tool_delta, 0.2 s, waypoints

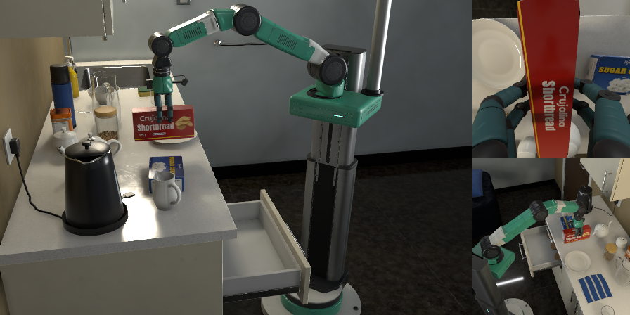R -248 588 1668, 0 100 0, 22 0 -98, 49, tips 18 -33 146, 18 33 146, -18 33 146, -18 -32 146. Camera 1654, 1 41 91, 100 -1 0

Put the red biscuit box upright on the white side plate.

R513454499500500500486t500509498i500484496m500484496r500517496
